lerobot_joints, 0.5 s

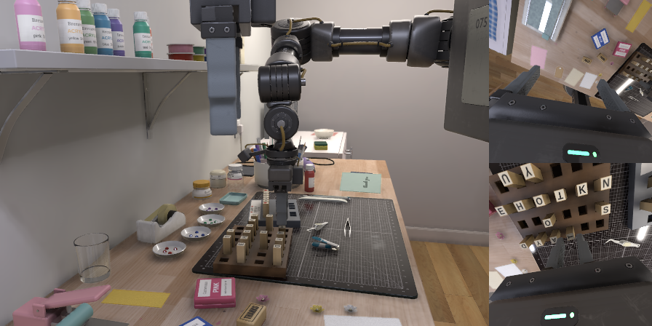R joints 95 21 -115 108 -66 -2 4, 473 -157 800, -1 1 -100, -16 -99 0, 24. L joints 131 28 -128 90 -75 35 144, 559 298 1071, 0 0 -100, 0 -100 0, 110. Torso joints 679. Base. Camera 536 675 1106, 2 -98 -22, -100 -2 -2
{"right_j1.pos": 94.9, "right_j2.pos": 20.7, "right_j3.pos": -115.3, "right_j4.pos": 107.5, "right_j5.pos": -65.8, "right_j6.pos": -2.1, "right_j7.pos": 4.3, "right_grip.pos": 22, "left_j1.pos": 130.9, "left_j2.pos": 28.5, "left_j3.pos": -127.7, "left_j4.pos": 90.1, "left_j5.pos": -74.6, "left_j6.pos": 35.1, "left_j7.pos": 144.5, "left_grip.pos": 100, "t1.pos": 678.8, "forward.pos": 0.0, "left.pos": 0.0, "turn_left.pos": 0.0}

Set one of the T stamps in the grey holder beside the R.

{"right_j1.pos": 92.8, "right_j2.pos": 20.5, "right_j3.pos": -116.0, "right_j4.pos": 106.0, "right_j5.pos": -64.9, "right_j6.pos": -3.7, "right_j7.pos": 3.4, "right_grip.pos": 22, "left_j1.pos": 130.9, "left_j2.pos": 28.4, "left_j3.pos": -127.8, "left_j4.pos": 90.0, "left_j5.pos": -74.6, "left_j6.pos": 35.2, "left_j7.pos": 144.4, "left_grip.pos": 100, "t1.pos": 678.8, "forward.pos": 0.0, "left.pos": 0.0, "turn_left.pos": 0.0}
